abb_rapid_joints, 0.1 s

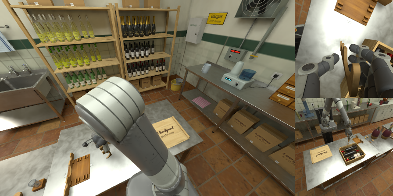R joints -54 20 -25 124 18 39 -20, 431 275 189, 3 16 -99, 94 32 8, 23, tips 0 -24 176, 30 22 178, 0 22 178, -30 22 178. Torso joints 862. Base. Camera 18 122 891, 70 -31 -64, -41 -91 0
MoveAbsJ [-54.5,20.3,-24.6,124.3,17.8,39.3,-20.3], vmax, fine, tool0;
g_MoveTo 22.6;
Set_thumb [0.0,-24.1,176.0];
Set_index [30.3,22.0,178.2];
Set_middle [0.0,21.8,178.3];
Set_ring [-30.3,22.0,178.3];
Set_torso [862.2];
Set_base [0.0,0.0,0.0];

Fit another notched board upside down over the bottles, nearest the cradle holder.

MoveAbsJ [-43.6,20.7,-20.1,125.9,33.9,42.6,-41.7], vmax, fine, tool0;
g_MoveTo 23.0;
Set_thumb [0.0,-24.5,175.9];
Set_index [30.3,21.7,178.1];
Set_middle [0.0,21.9,178.2];
Set_ring [-30.3,22.3,178.2];
